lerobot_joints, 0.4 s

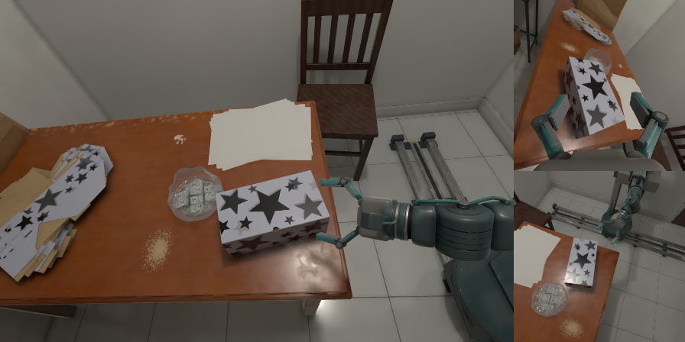R joints -2 89 59 59 -52 -33 -158, 819 -71 228, 85 -40 -35, -16 -82 55, 96. Torso joints 571. Camera 891 168 714, 9 -58 -81, -99 2 -13
{"j1.pos": -2.0, "j2.pos": 89.1, "j3.pos": 58.6, "j4.pos": 58.6, "j5.pos": -52.0, "j6.pos": -33.3, "j7.pos": -158.4, "grip.pos": 100, "t1.pos": 571.3}

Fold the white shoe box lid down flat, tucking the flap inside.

{"done": true}
